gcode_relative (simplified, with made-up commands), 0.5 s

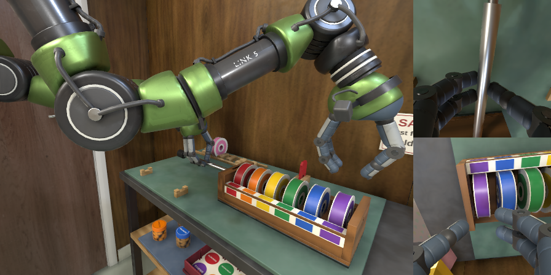R 388 -671 1026, 16 -4 -99, 31 95 2, 29, tips 0 -23 145, 12 23 147, -12 23 147. L 512 -315 934, 11 -23 -97, 93 -32 18, 7, tips 0 13 144, 12 -11 146, -12 -11 146. Base. Camera -22 -604 1155, 86 45 -24, 46 -89 1

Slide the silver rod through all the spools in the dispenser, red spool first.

T1 G91 G1 X0.0 Y0.0 Z0.0 A0.0 B0.0 C0.0 S29.1
T2 G91 G1 X-20.4 Y-62.1 Z-0.9 A0.0 B0.0 C0.0 S0.0
